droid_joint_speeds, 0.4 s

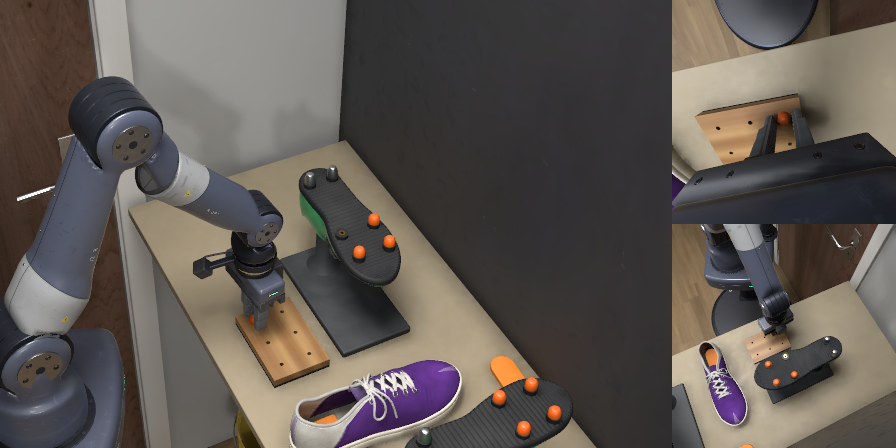R joints -30 33 105 0 42 0, 387 190 35, 0 0 -100, -50 87 0, 25. Torso joints 553. Camera 377 -1030 1442, 8 71 -70, 100 -7 4

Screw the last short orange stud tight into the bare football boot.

[0.00, 0.00, 0.00, 0.00, 0.00, 0.00, 1.00, 0.000]
